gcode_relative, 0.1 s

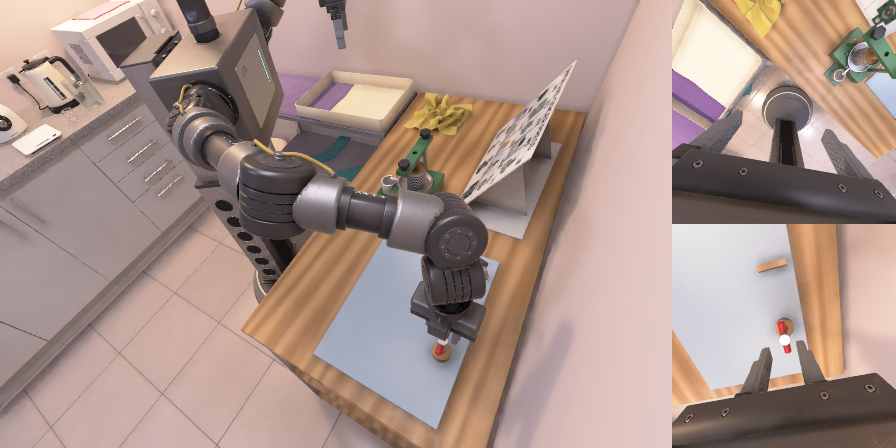R 551 -605 133, 0 0 -100, 88 -48 0, 35. L 367 121 413, 0 0 -100, 0 -100 0, 110. Camera 484 -844 766, -19 63 -76, 98 7 -19

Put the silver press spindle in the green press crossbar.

T1 G91 G1 X0.2 Y-0.2 Z-3.7
